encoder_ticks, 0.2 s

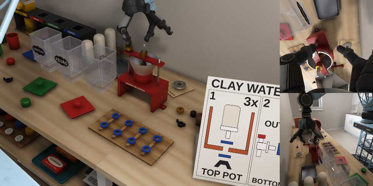R joints -22 44 -11 79 9 58 28, 818 207 217, -1 0 -100, 95 -33 -1, 56, tips 0 -39 175, 30 125 157, 0 40 178, -30 125 157. Torso joints 494. Camera 22 -457 728, 62 51 -59, 64 -76 2
1796,2549,1922,2946,2150,2712,2371,56,0,-39,175,30,125,157,0,40,178,-30,125,157,494

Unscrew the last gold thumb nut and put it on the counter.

1783,2508,1921,3023,2148,2674,2376,59,0,-42,176,30,124,158,0,41,178,-30,125,157,494
